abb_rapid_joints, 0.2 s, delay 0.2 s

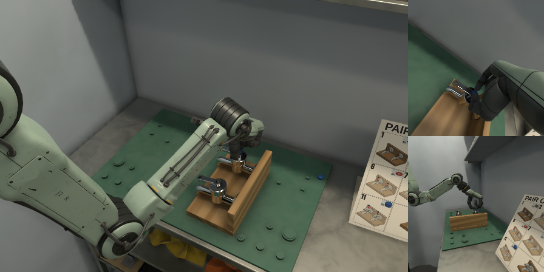R joints 12 11 107 13 -83 -19, 623 -46 125, 1 0 -100, 98 18 1, 2, tips 23 41 129, 24 70 131, 8 54 76, -14 51 67. Torso joints 755. Base. Camera 7 -443 841, 56 49 -66, 64 -77 -3
MoveAbsJ [11.7,11.0,107.0,13.4,-82.9,-19.5], vmax, fine, tool0;
g_MoveTo 1.5;
Set_thumb [23.3,41.2,129.1];
Set_index [24.4,69.8,131.3];
Set_middle [8.4,54.0,76.0];
Set_ring [-13.6,51.5,66.9];
Set_torso [755.1];
Set_base [0.0,0.0,0.0];

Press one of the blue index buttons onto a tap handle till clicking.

MoveAbsJ [11.7,10.9,106.9,13.4,-82.8,-19.5], vmax, fine, tool0;
g_MoveTo 8.5;
Set_thumb [23.2,35.3,129.0];
Set_index [23.4,74.8,131.2];
Set_middle [8.4,53.2,76.7];
Set_ring [-13.6,50.6,67.4];
Set_base [-0.1,0.0,0.0];
